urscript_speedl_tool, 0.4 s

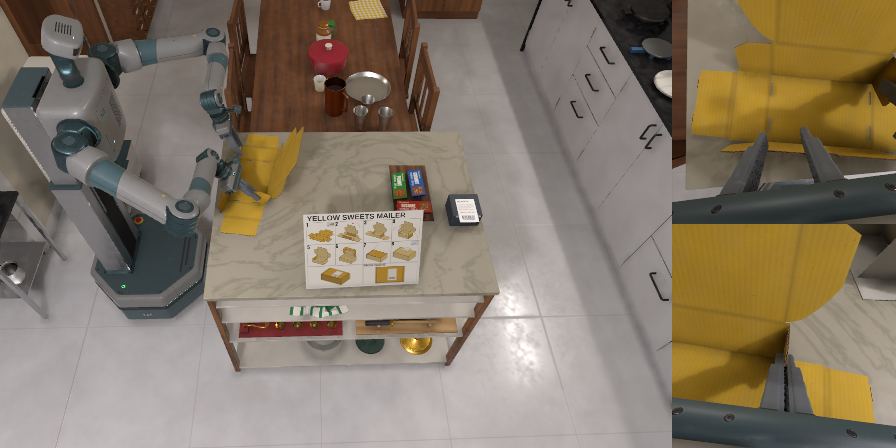R -271 1585 1243, 64 77 -5, -8 0 -100, 2. L -361 1533 1456, 30 95 -6, 11 -9 -99, 50. Base. Camera 1637, 3 82 57, 100 -3 0

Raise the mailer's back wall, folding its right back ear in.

speedl(in_tool([-0.001, 0.000, 0.000, 0.01, 0.02, 0.00]), a=5) # right
rq_move(255) # right
speedl(in_tool([0.048, -0.041, 0.002, -0.06, -0.41, -0.57]), a=5) # left
rq_move(156) # left
set_base([0.000, 0.000, 0.000])
